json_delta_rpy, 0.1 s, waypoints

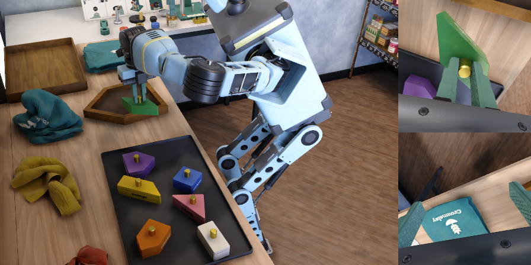R 324 -286 261, 0 0 -100, 0 100 0, 110. L 485 187 144, 0 0 -100, -95 -32 0, 16. Base. Camera 495 1389 909, -14 -78 -61, -99 17 1

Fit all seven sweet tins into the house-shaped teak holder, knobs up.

{"right": {"position": {"x": 0.1, "y": -0.2, "z": -0.1}, "rotation": {"roll": 0.1, "pitch": 0.0, "yaw": 0.0}}, "left": {"position": {"x": 10.4, "y": -31.4, "z": -0.6}, "rotation": {"roll": -0.1, "pitch": -0.2, "yaw": 9.6}, "grip": 0.12}, "base": {"forward": 0.0, "left": -0.3, "turn_left": 0.0}}
